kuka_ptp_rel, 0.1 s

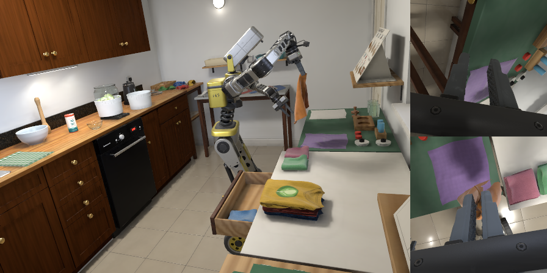R joints 123 44 -86 101 99 -104 71, 448 -198 1232, 36 -8 -93, -24 -97 0, 9. L joints 25 69 -55 139 26 -56 155, 384 185 903, 61 -29 -74, 76 -5 65, 24. Torso joints 434. Base. Camera 299 -1972 1501, -23 92 -31, 97 20 -14

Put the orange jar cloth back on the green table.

R: PTP_REL {A1 0.14, A2 0.02, A3 0.08, A4 0.23, A5 0.11, A6 -0.10, A7 0.22}
R: GRIP(4.6)
L: PTP_REL {A1 -0.15, A2 0.23, A3 0.04, A4 0.22, A5 -0.18, A6 0.11, A7 0.18}
SET_base({forward 17.3, left -0.4, turn_left -1.26})
